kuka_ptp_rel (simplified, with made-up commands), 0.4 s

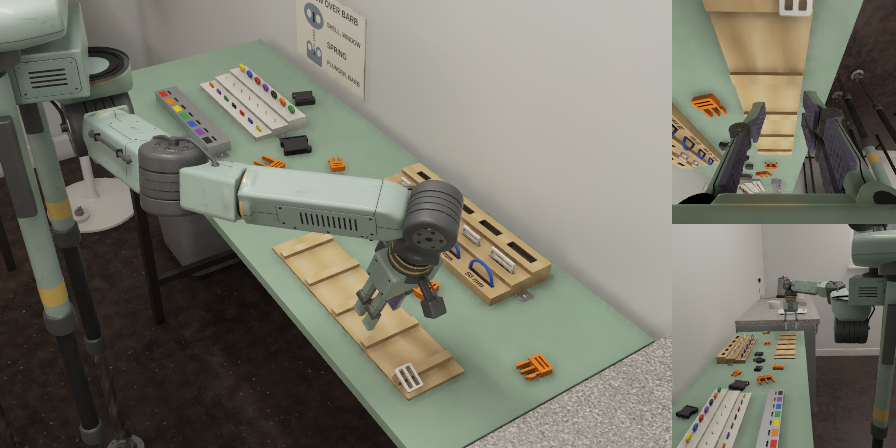R joints 79 104 -100 51 -56 108 47, 599 -445 84, -12 38 -92, -95 -30 0, 41. Torso joints 589. Base. Camera 306 -1283 901, 21 77 -60, 97 -26 0

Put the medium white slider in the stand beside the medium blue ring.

PTP_REL {A1 0.07, A2 0.06, A3 0.03, A4 0.20, A5 0.02, A6 -0.05, A7 0.12}
SET_base({forward 10.3, left -47.4, turn_left -0.04})
